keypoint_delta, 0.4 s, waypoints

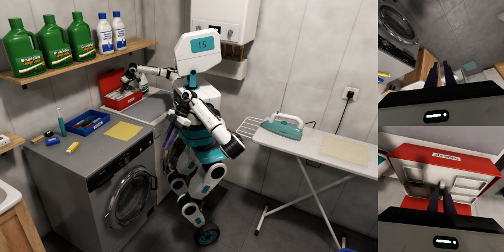R -522 825 1954, -44 85 30, -49 5 -87, 13. L -89 694 983, -41 86 -30, 59 0 -81, 18. Base. Camera 939, 2 51 86, 100 -3 0

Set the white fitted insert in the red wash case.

R498510501498502488510500511 L501500499500500501500500501
